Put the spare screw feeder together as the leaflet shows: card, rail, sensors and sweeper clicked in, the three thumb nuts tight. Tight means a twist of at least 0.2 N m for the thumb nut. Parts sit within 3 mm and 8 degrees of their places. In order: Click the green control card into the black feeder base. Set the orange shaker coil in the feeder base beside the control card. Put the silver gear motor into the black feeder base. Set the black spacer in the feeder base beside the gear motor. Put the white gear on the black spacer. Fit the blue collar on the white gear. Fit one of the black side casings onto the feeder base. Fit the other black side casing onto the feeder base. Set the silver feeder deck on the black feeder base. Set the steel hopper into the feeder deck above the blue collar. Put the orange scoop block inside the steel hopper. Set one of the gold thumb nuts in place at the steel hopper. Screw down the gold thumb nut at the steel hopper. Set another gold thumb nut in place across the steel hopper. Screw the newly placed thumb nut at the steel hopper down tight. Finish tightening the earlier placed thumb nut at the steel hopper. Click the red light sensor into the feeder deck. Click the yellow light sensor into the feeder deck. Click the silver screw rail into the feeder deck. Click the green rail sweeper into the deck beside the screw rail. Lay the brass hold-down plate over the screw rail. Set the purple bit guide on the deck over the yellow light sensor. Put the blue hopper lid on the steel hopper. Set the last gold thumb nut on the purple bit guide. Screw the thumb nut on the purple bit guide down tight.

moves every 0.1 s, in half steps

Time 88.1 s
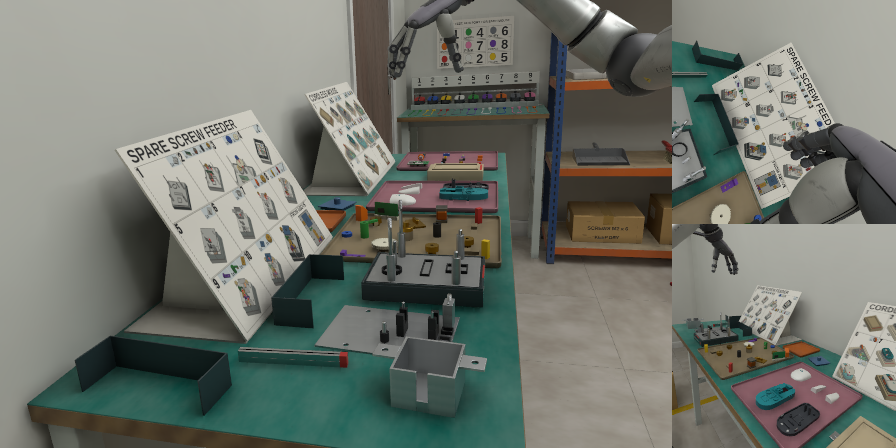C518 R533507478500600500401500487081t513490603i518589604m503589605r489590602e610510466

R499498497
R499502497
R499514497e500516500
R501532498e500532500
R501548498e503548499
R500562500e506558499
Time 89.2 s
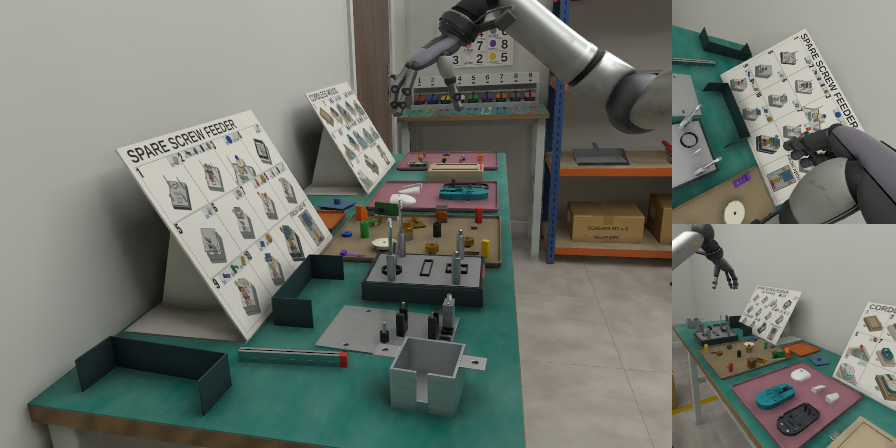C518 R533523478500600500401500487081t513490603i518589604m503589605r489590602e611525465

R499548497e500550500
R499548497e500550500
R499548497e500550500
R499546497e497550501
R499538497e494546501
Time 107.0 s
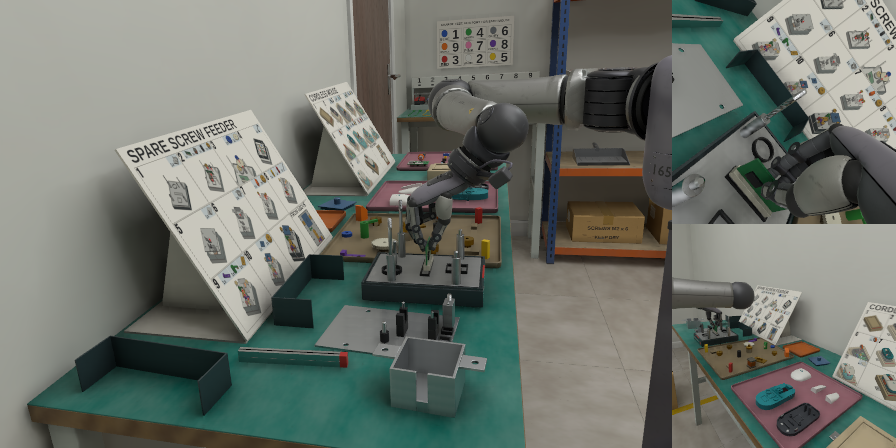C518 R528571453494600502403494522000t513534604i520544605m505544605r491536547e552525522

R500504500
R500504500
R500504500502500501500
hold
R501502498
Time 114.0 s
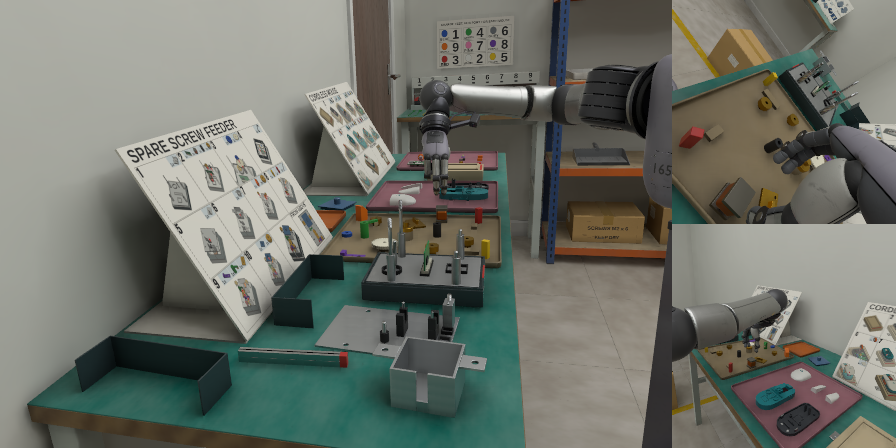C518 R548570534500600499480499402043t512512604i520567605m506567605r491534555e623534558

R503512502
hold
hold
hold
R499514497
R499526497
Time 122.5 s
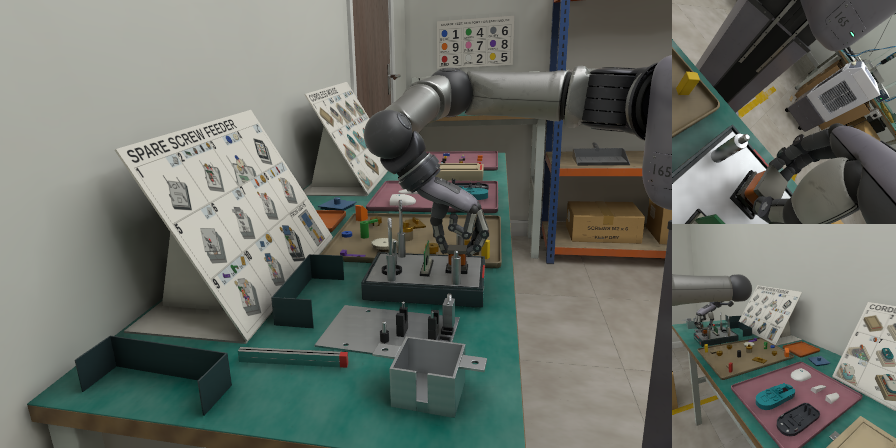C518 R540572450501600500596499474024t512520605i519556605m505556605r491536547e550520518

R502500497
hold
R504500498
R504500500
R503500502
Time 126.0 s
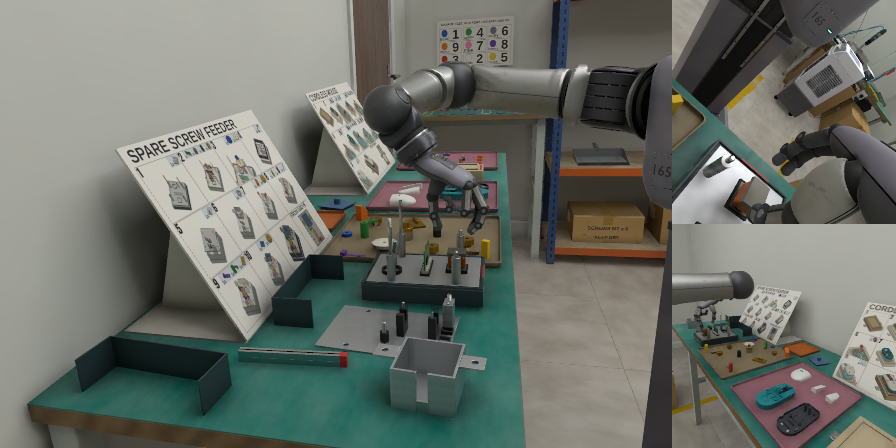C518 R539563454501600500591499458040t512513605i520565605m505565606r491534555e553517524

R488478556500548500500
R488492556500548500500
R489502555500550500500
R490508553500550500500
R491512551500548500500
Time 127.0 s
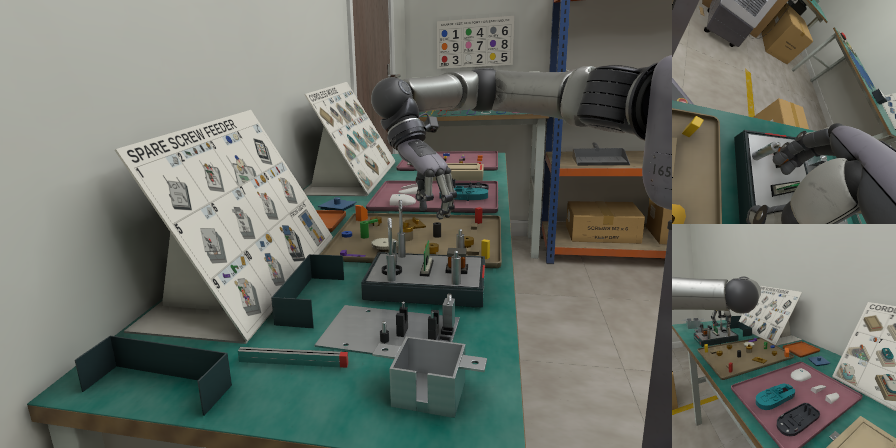C518 R534563474500600500547500412041t512512605i520566605m506566606r491534555e573523547

R490512546500550500500
R490514546500550500500
R489514547500548500500
R491514549500548500500e556512528
R490514550500548500500
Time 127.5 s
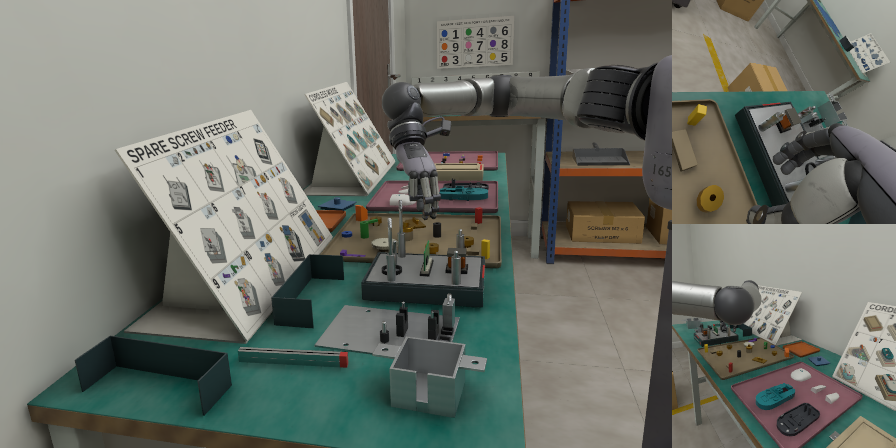C518 R532566485500600499510499401041t512512605i520566605m506566606r491534555e585527553

R490514550502548501500
R489514552502548501500
R489514555503548499500
R489516559501550498500
R487516563500548500500
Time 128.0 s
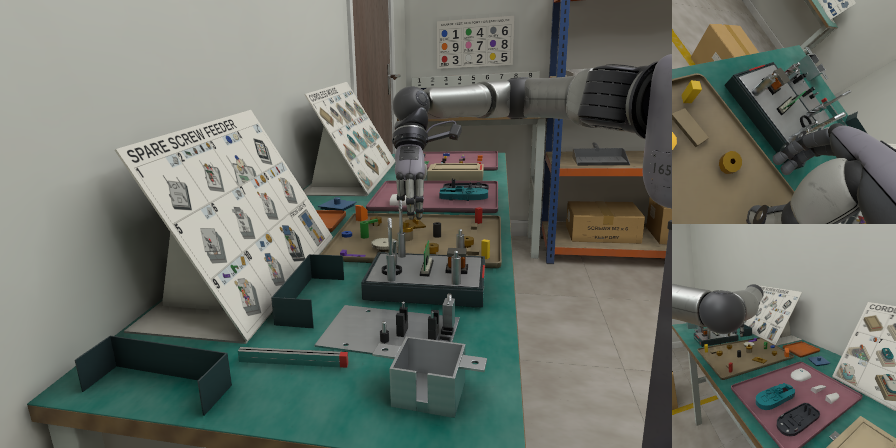C518 R530569495500600500480500402041t512512605i520566605m506566606r491534555e596529557

R486518564500546500500
R486516560500540500500
R489514552502532501500
R492510540502522501500
R495506523
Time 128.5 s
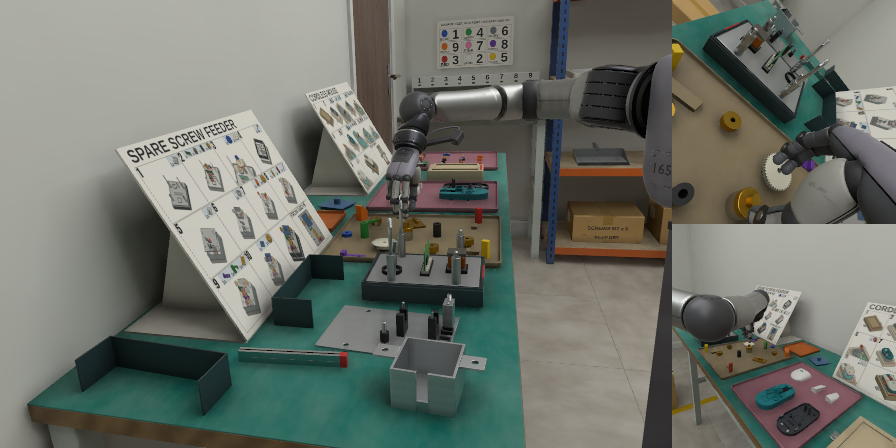C518 R527573508500600500452500412041t512512605i520566605m506566606r491534555e604531558

hold
hold
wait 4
R500500496
hold
hold
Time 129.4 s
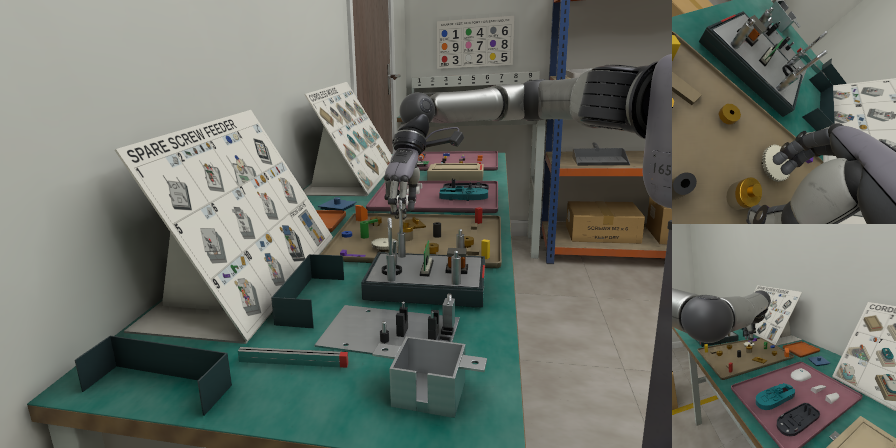C518 R527573509500600500450500413041t512512605i520566605m506566606r491534555e604531558

hold
R499514497
R498526499
R498534499
R498534499
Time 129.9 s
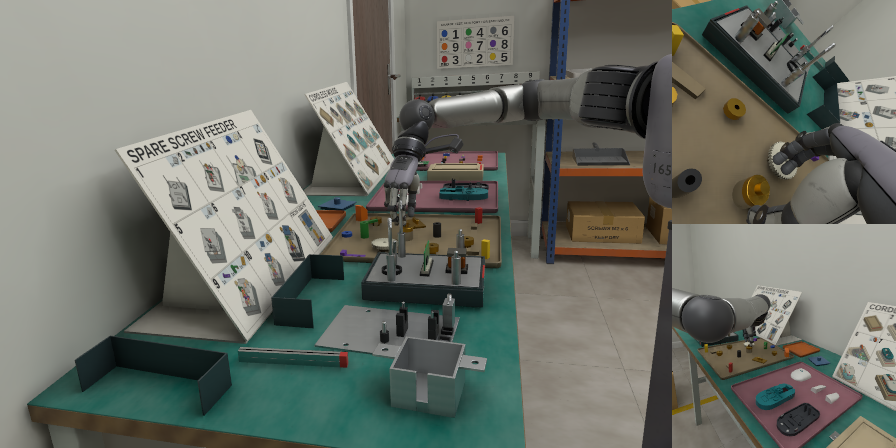C518 R526577509500600500450500413041t512512605i520566605m506566606r491534555e604531558

R501528498
R501524498
R501518498498502499500
R499514497
hold
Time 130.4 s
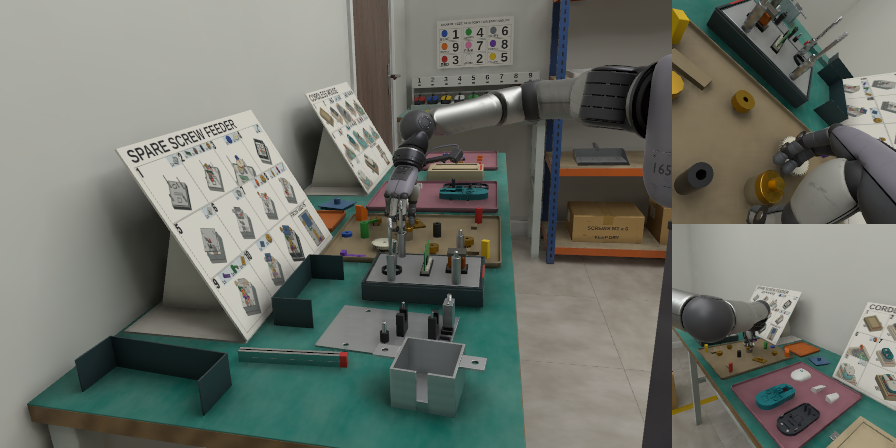C518 R526582509500600500449500414041t512512605i520566605m506566606r491534555e604531558

R499502497500500500500
R501500498
Rt500505500i500496500m500495500
Rt500506500i500495500m500494500
Rt500506500i500495500m500494500
Rt500505500i500495500m500494500
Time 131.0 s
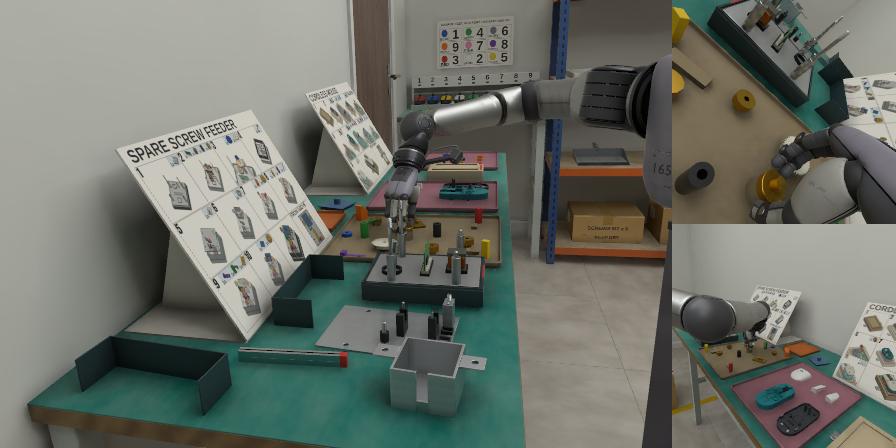C518 R527582509500600500449500414031t512517605i520561605m506560606r491534555e604531558

Rt500505500i500495500m500494500
Rt500505500i500495500m500494500
Rt500501500i500495500m500494500
Ri500495500m500499499
Ri500494500
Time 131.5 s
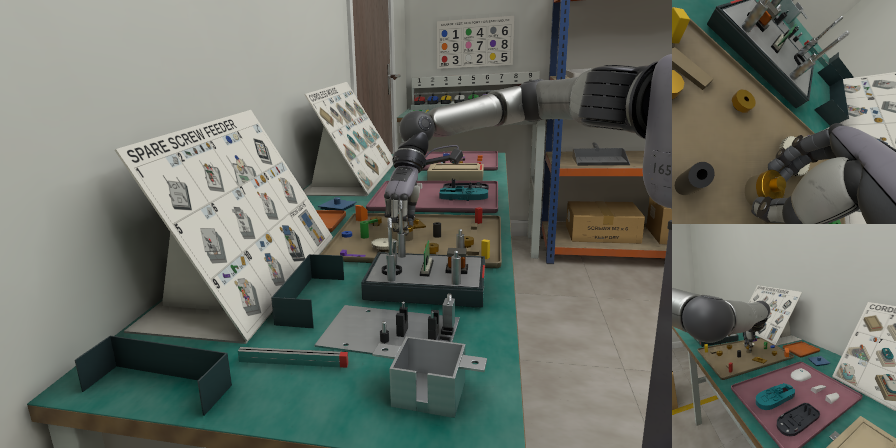C518 R527582509500600500449500414023t512520605i520555606m506555606r491534555e604531558

Rt501507498i500499499m499496498
Rt501512497i500498498m499494498r500500498
Rt501513497i499497498m499494498
Rr500500497
Rm500494498
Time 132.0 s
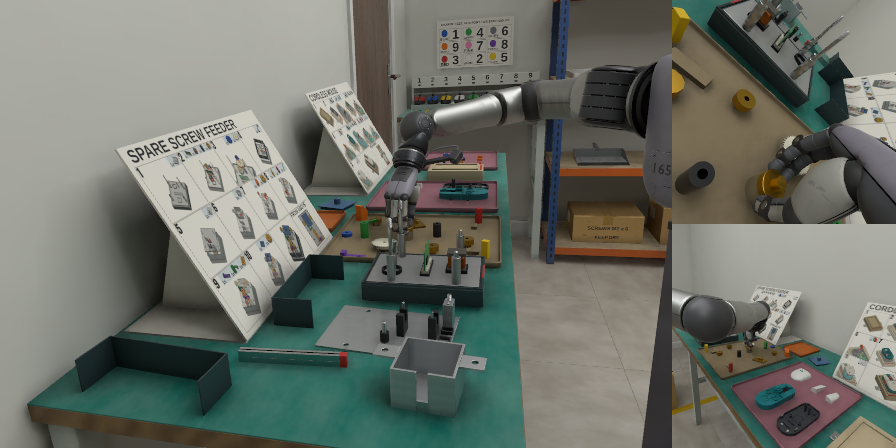C518 R527582509500600500449500414021t513521604i520555605m505554605r491534553e604531558

Ri499495499r500500498
Rr500500498
Rr500500498
R499492497t500512497m500493498r500500498
R499480497r500501498
R499464497r500501498
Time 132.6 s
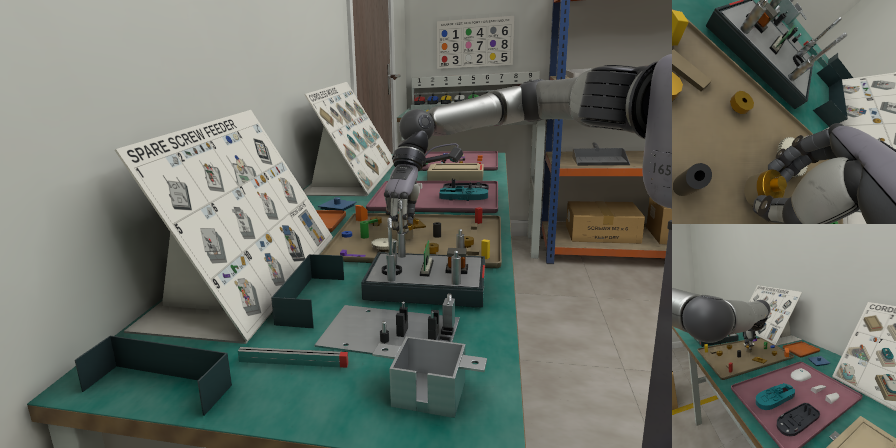C518 R526581509501600500450500414021t512521604i519554605m505554606r491534549e604531558

R499448497500502500500t500513497r500501498
R499430490500506500500
R497410482500510500500t501514497i500494499m500492497r500501499
R494396465502514501500
R490390444502518501500i499494498
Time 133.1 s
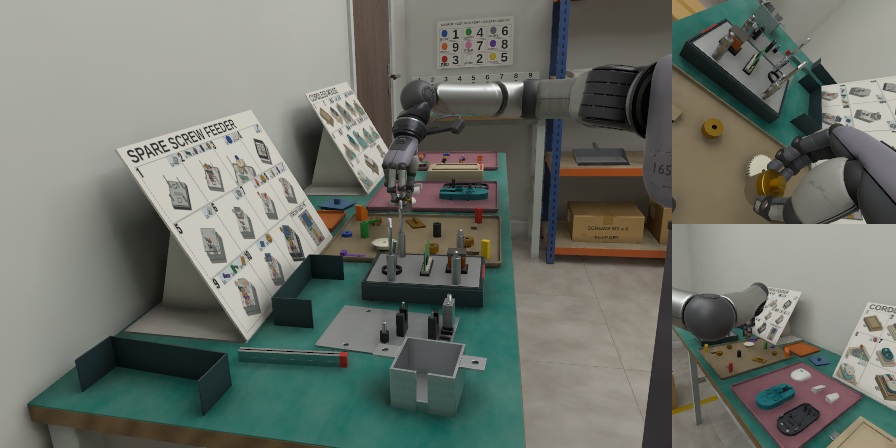C518 R526565506500600500445500417020t512521605i520554606m506554606r491536547e603530558

R485398419502522501500
R480416397499524502500
R477434379499526502500
R475448371499528502500
R474456365499528502500
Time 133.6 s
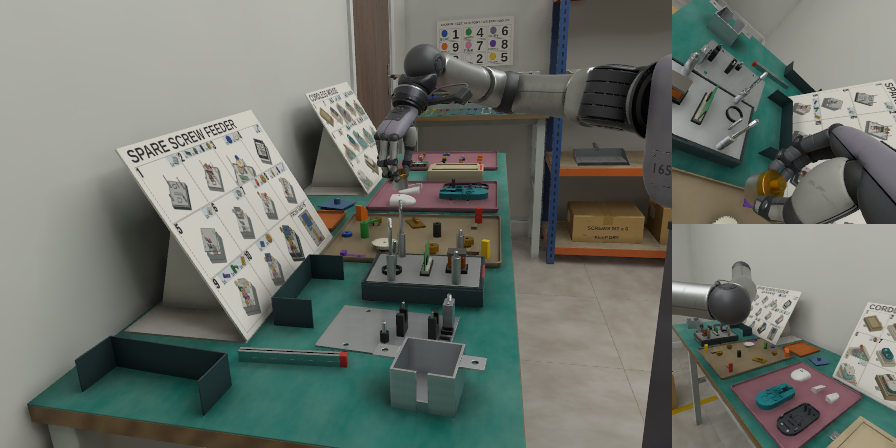C518 R521550485500600500431500428020t512521605i519554605m506554606r491536547e588525555

R475460364499528502500
R475474364499528502500
R475496366499528502500
R477532382499526502500
R483570407499524502500e436502443
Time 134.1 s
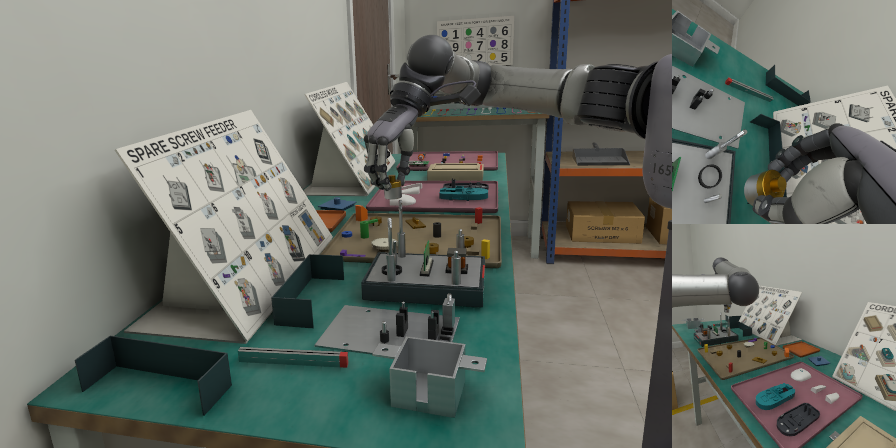C518 R516547461499600501419500441020t512521605i519554605m506554606r491536547e567518541

R489594434499520502500
R496598462499516502500
R499586478499510502500
R502570489499506502500
R502552494
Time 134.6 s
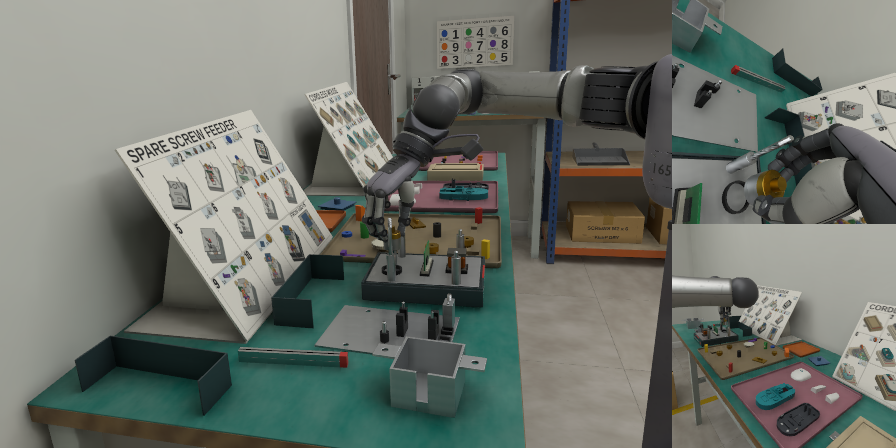C518 R515566452498600500414499450020t512521605i519554605m506554606r491536547e561522535

R502540497500502500500
R501530498
R503522499
R500514500m499491496
hold
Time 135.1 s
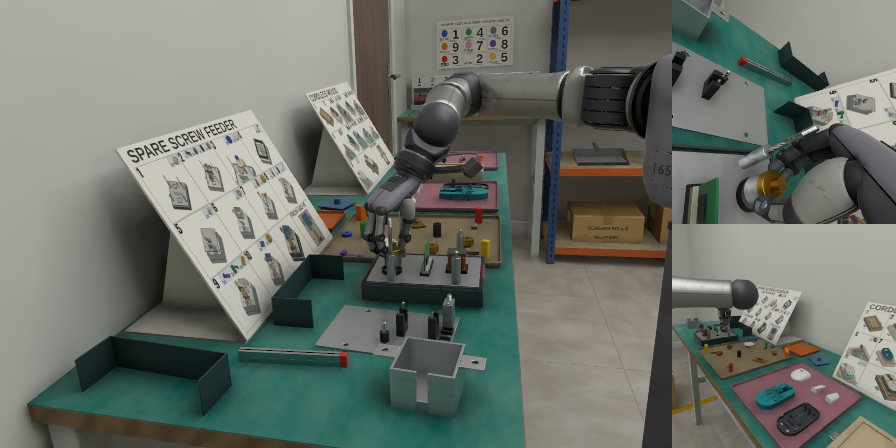C518 R515572452499600500413499450020t512521605i519554605m505554605r491536547e560523535

hold
R503500499
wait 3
R501498498
hold
R498500499504500498500
R498502499505500496500
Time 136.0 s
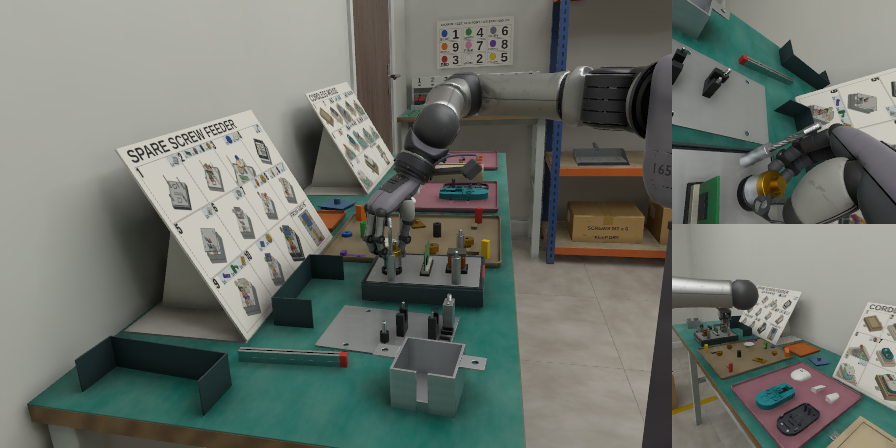C518 R514572452499600501413500450020t512521605i519554605m505553605r491536547e560523535

R498502499
R500504500
hold
R501504498t500514496i500495499
R501502498
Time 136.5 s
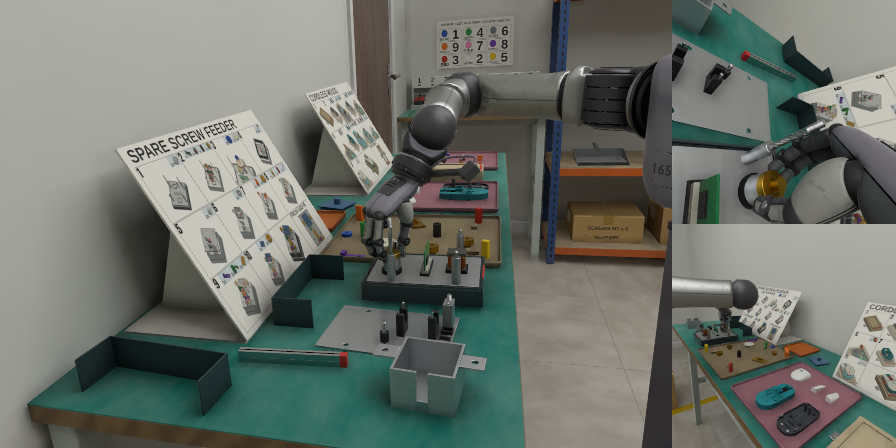C518 R514573452500600502413502450020t512521605i520554605m505553605r491536547e560523534

hold
R501500498
R502500497
R504500498
R503500499
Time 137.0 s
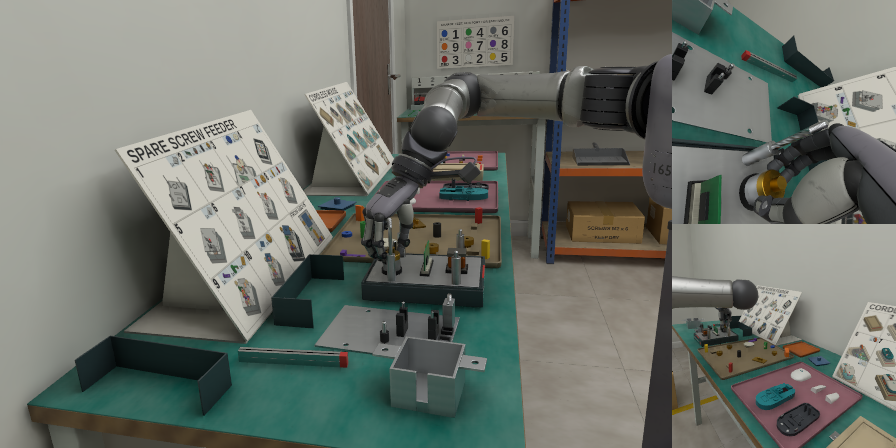C518 R514574452500600502413501450020t512521605i520554605m505553605r491536547e559523534

hold
R502500501
hold
R500500500
hold
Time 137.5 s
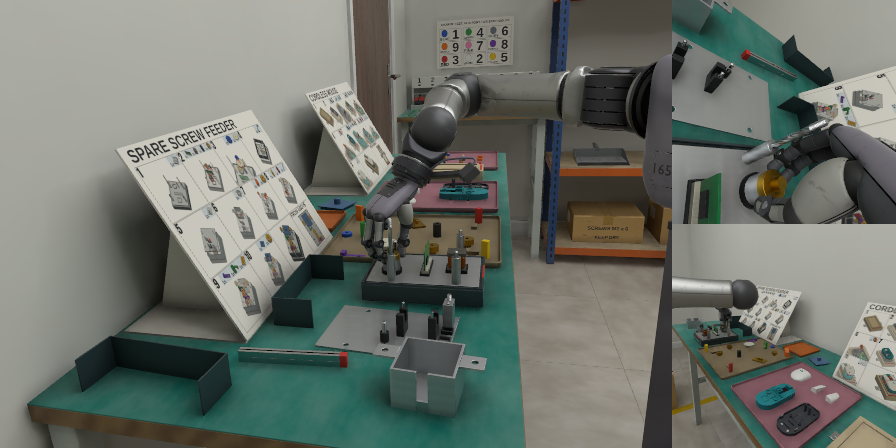C518 R514574452500600502413501450020t512521604i520554605m505553605r491536547e560523534

R501500498
hold
R502500497
R501504498
R501506498
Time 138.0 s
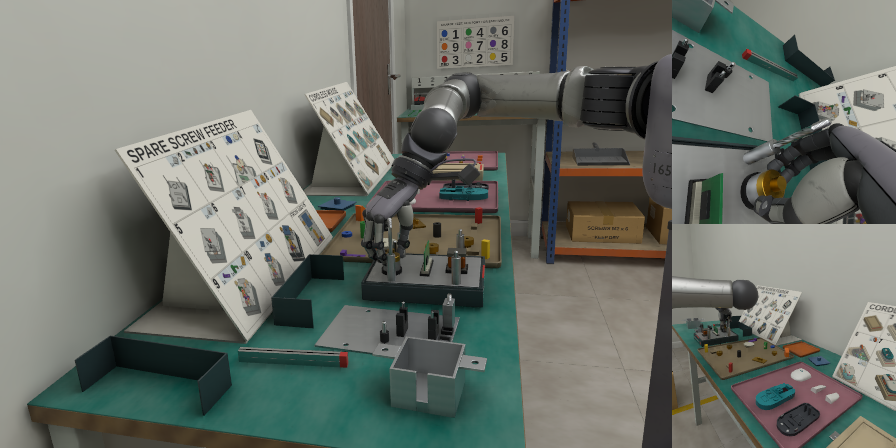C518 R514574452500600502413502450020t512521604i520554605m505553605r491536547e559523534

hold
hold
hold
hold
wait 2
Rt501510498i499496499m500493497
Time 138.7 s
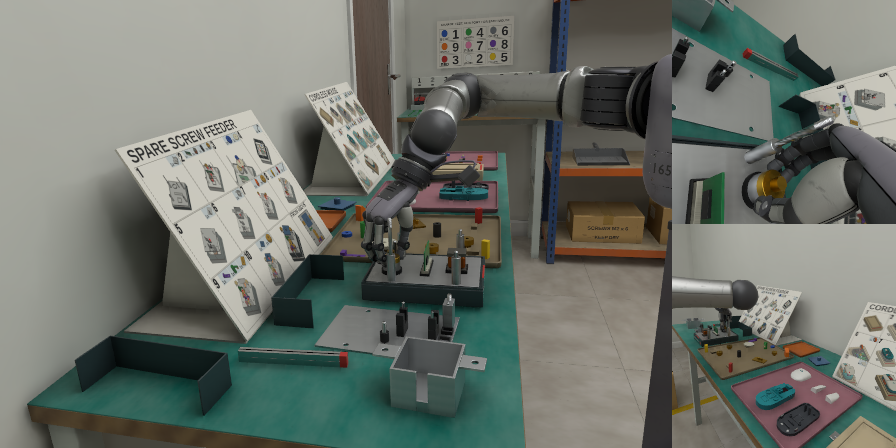C518 R514575452500600502413501450020t512521604i520554605m505553605r491536547e559524534

Rt500504499i500499499m500498499
Rt500499500i500501500m500501500
Rt500498500i500502500m500502500
Rt500497500i500504500m500503500
Rt500496500i500505500m500504500
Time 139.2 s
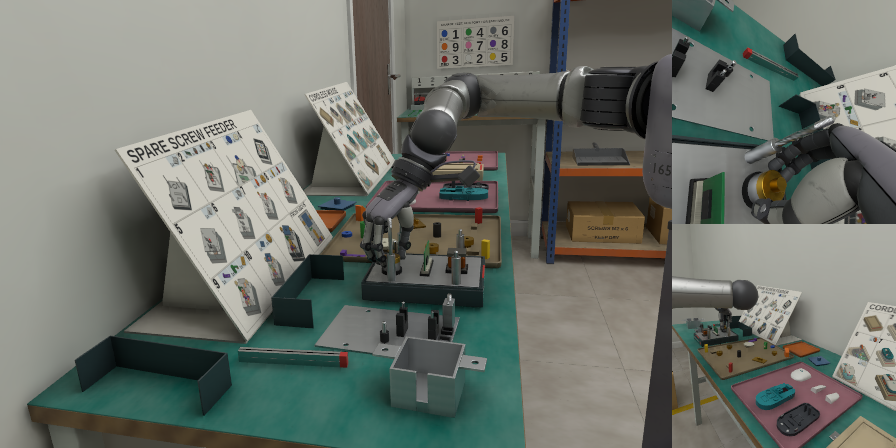C518 R514575452500600502413502450026t512518605i520557605m505556605r491536547e559524534

Rt500495500i500507500m500507500r500499504
Rt501498500
Rr500499505
Rr500499504
R503496499r500499504
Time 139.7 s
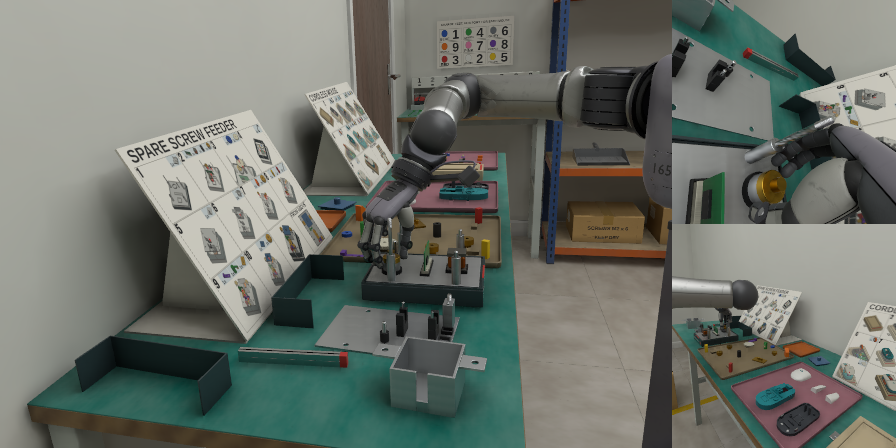C518 R514575452500600502413502450035t512515605i520563605m505562605r492534552e559524534

R503480499
R503460499
R503436499500494500500r500500501
R504414505500488500500
R509394515500476500500
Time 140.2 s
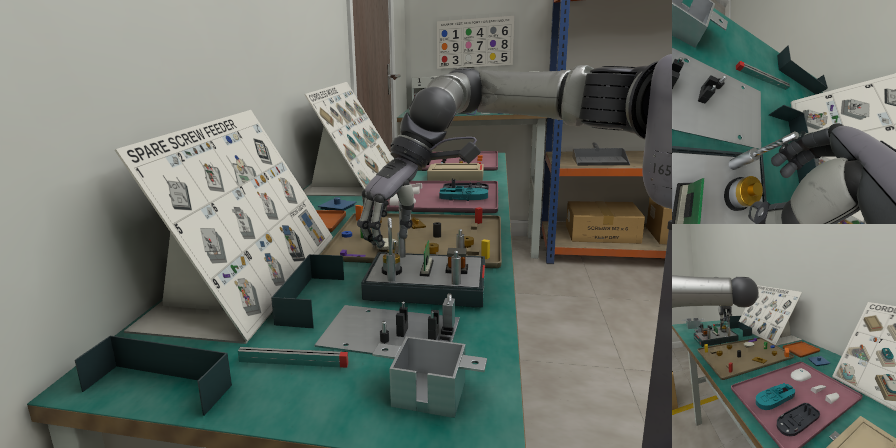C518 R514567452500600502414501448035t513515605i520563605m505563605r492534555e560521535

R515382528500468500500
R528392553498458499500
R539414577498454499500
R547456594497450501500
R551490603497450501500
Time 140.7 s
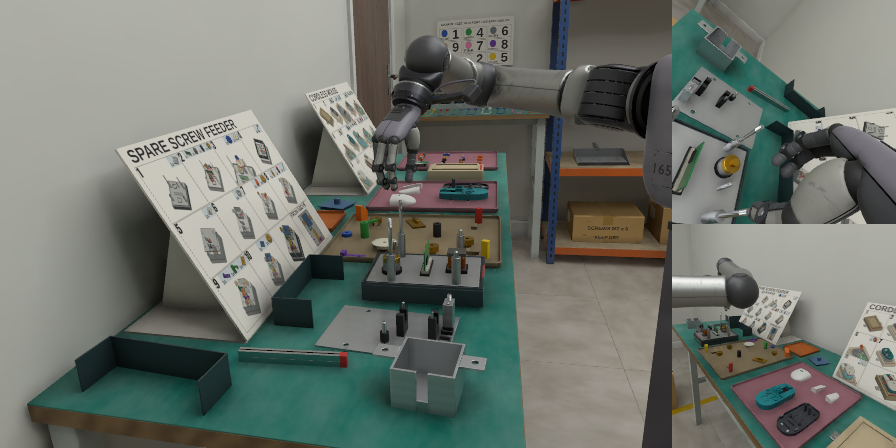C518 R521548466500600501434501425035t513515605i520563605m505563605r492534556e570519544

R553516604500450500500
R553528604500450500500
R553534604500448500500
R552536606498448499500e594524538
R554538610499448497500
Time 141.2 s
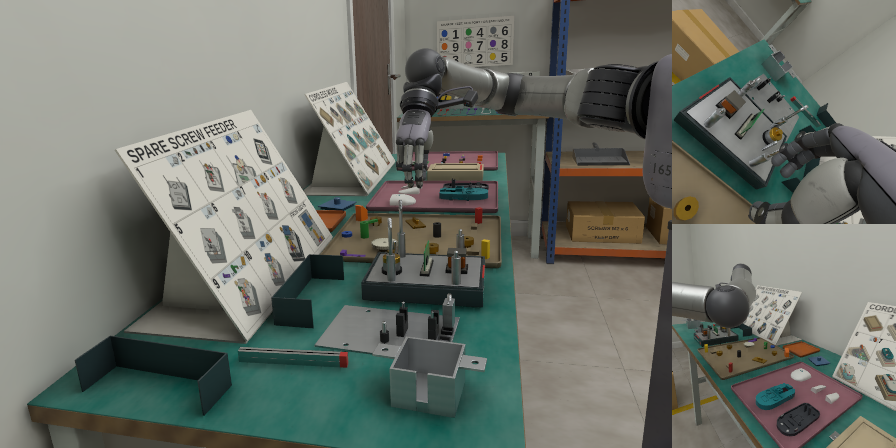C518 R531553487499600500465500406035t513515605i520563605m505563605r492534556e590527555

R553542611501450498500
R553552607500452500500
R549564599500458500500
R539570577500466500500
R528570553501474498500
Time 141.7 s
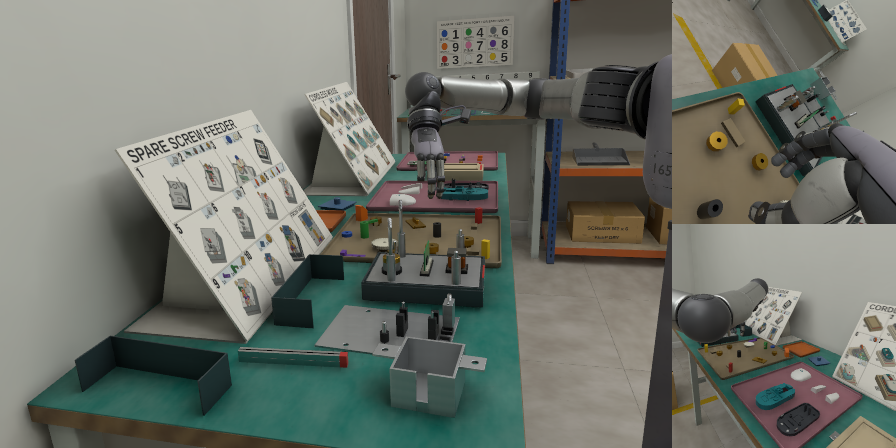C518 R541565507499600499494499400035t513515605i520563605m505563605r492534556e606530559

R516562531501482498500
R508552514
R503534507
R502518501
hold
